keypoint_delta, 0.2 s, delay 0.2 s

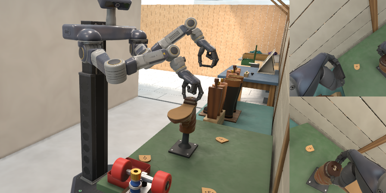R 242 332 1160, 0 100 -1, 88 -1 -47, 47, tips 15 16 124, 23 77 126, 6 77 125, -10 40 65, -21 39 58. L 344 194 1331, 1 100 -1, -88 1 47, 44, tips 15 -18 124, 23 -77 125, 7 -77 125, -10 -43 56, -22 -42 51. Base. Camera 599, 1 28 96, 100 -4 0

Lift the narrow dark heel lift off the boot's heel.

R500491500514499492486500507t501518497i499489498m500490498r500500496l501501497 L500500500513500493487500507t504459485i498523495m498521493r500500500l500500500 B500500500
